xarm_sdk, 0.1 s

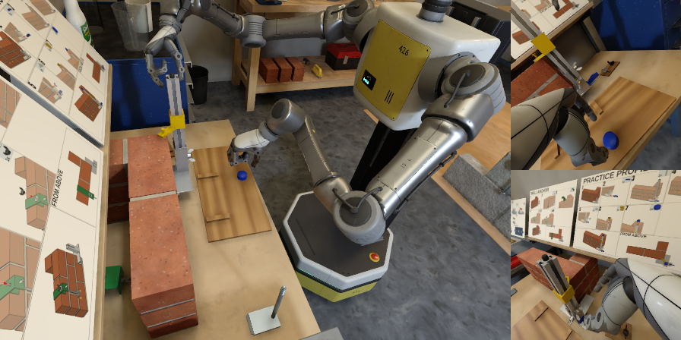R 726 -183 305, -24 57 -78, 96 25 -11, 28, tips 14 20 134, 17 82 135, 7 47 81, -11 43 72. L 536 -23 77, 0 -1 -100, -97 25 -1, 34, tips 13 -16 134, 16 -85 135, 7 -47 80, -11 -44 71. Base. Camera 774 637 732, -28 -66 -70, -95 31 9
right.set_servo_cartesian([726.0, -183.0, 304.5, -172.1, -37.6, 99.7])
right.set_gripper_position(231)
right.move_thumb(13.5, 19.9, 134.1)
right.move_index(16.5, 81.7, 135.0)
right.move_middle(6.7, 46.9, 80.5)
right.move_ring(-10.5, 43.1, 71.8)
left.set_servo_cartesian([536.2, -22.9, 77.1, -179.6, -0.6, -104.5])
left.set_gripper_position(275)
left.move_thumb(13.0, -16.5, 134.1)
left.move_index(15.9, -85.1, 135.1)
left.move_middle(7.1, -47.4, 80.4)
left.move_ring(-10.7, -43.9, 71.3)
base.move(0.0, 0.0, 0.0)

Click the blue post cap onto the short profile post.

right.set_servo_cartesian([726.0, -182.5, 304.1, -172.0, -37.5, 99.7])
right.set_gripper_position(227)
right.move_thumb(13.4, 19.9, 134.0)
right.move_middle(5.9, 46.9, 80.2)
right.move_ring(-10.5, 43.1, 72.1)
left.set_servo_cartesian([534.3, -22.6, 74.6, -180.2, 0.0, -104.7])
left.set_gripper_position(278)
left.move_thumb(12.9, -16.2, 134.0)
left.move_index(16.4, -85.5, 135.0)
left.move_middle(7.1, -47.4, 80.5)
left.move_ring(-10.7, -43.9, 71.4)
